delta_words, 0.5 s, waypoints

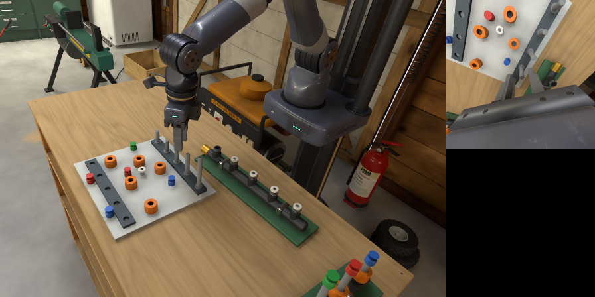R -63 455 620, 1 100 1, 15 -1 99, 34. Base. Camera 577, 6 60 80, 100 -10 0

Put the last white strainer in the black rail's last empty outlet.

R left 90 down 46 near 9 cw 19 B500500500
